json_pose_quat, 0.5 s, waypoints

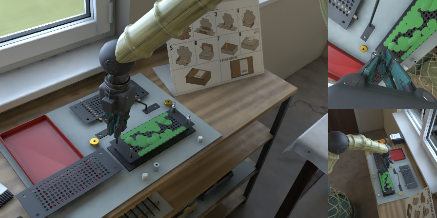R 732 -127 104, 0 0 -100, -99 -14 0, 8. Base. Camera 283 406 798, 37 -65 -66, -82 -57 9
{"arm": {"position": [0.732, -0.127, 0.104], "rotation": [0.001, -0.756, 0.654, 0.001], "gripper": 0.008}, "base": [0.000, 0.000, 0.000]}

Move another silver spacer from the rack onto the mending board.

{"arm": {"position": [0.669, -0.150, 0.121], "rotation": [0.002, -0.756, 0.654, 0.002], "gripper": 0.006}, "base": [0.001, 0.000, 0.000]}
